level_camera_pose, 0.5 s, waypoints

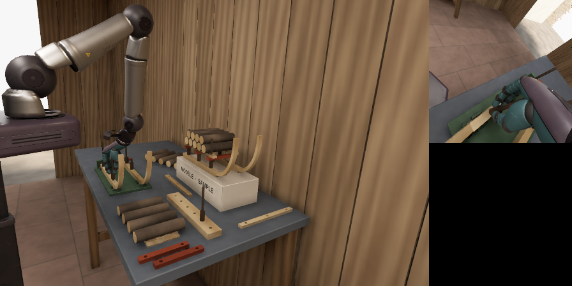R -400 390 1010, 3 100 -4, -89 5 46, 6, tips 15 36 124, 24 56 125, 6 58 125, -10 43 56, -22 42 51. Base. Camera 465, 1 24 97, 100 -4 0
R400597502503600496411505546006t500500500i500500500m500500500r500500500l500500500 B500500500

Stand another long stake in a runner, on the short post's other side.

R400599502504600496411505546000t500514495i498493497m500493496
